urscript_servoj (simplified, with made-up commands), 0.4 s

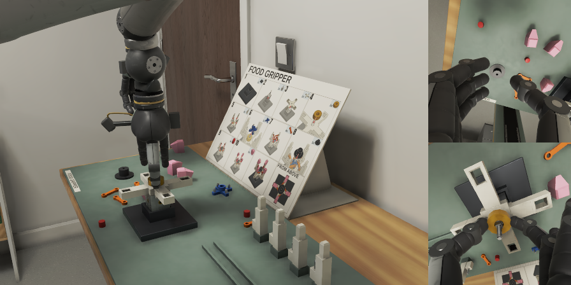R joints 104 10 -110 109 -69 7 116, 431 3 111, 0 0 -100, 30 95 0, 26, tips 0 -23 144, 23 89 140, 0 20 146, -23 78 145. L joints 118 50 -121 110 -77 13 -107, 501 295 179, 0 1 -100, 27 -96 -1, 28, tips 0 24 145, 23 -22 146, 0 -22 146, -23 -21 146. Torso joints 780. Base. Camera 172 -856 479, 40 86 -32, 90 -43 -4
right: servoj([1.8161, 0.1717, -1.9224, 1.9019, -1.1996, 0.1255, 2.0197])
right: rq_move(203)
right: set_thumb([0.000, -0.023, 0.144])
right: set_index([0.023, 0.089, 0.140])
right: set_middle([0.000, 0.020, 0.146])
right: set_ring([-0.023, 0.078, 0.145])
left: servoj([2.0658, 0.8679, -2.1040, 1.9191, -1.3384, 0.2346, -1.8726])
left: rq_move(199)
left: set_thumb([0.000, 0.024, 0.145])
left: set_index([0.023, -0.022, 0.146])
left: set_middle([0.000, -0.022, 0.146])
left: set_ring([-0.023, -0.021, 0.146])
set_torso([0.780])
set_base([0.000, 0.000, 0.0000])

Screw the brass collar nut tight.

right: servoj([1.8279, 0.1717, -1.9252, 1.9038, -1.1947, 0.1385, 1.9112])
right: rq_move(197)
right: set_thumb([0.000, -0.024, 0.144])
right: set_index([0.023, 0.088, 0.140])
right: set_middle([0.000, 0.022, 0.146])
left: rq_move(198)
left: set_thumb([0.000, 0.023, 0.145])
left: set_ring([-0.023, -0.022, 0.146])
